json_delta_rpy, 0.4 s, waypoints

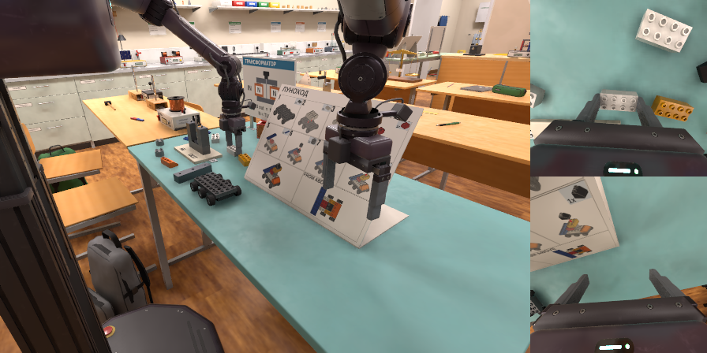R 457 -304 133, 0 0 -100, 0 -100 0, 110. L 466 317 21, 0 0 -100, 11 -99 0, 63. Base. Camera 119 -656 402, 39 81 -44, 90 -44 -2

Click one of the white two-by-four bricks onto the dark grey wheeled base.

{"right": {"position": {"x": 0.3, "y": 0.2, "z": -0.2}}, "left": {"position": {"x": 3.2, "y": -1.9, "z": 16.9}, "rotation": {"roll": -0.2, "pitch": -0.1, "yaw": 0.0}, "grip": 0.48}, "base": {"forward": -0.2, "left": -0.4, "turn_left": 0.0}}
